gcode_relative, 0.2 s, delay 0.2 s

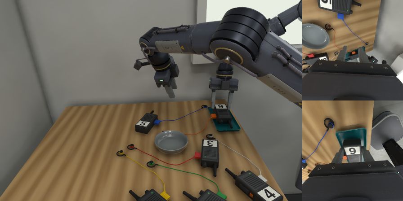R 511 85 43, -14 23 -96, -68 -73 -8, 56. L 575 301 164, 7 -41 -91, 55 -74 38, 36. Camera -20 819 520, 73 -51 -45, -60 -80 -6

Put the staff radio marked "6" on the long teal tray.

T1 G91 G1 X0.1 Y0.2 Z0.0 A0.0 B-0.2 C-0.4 S47.1
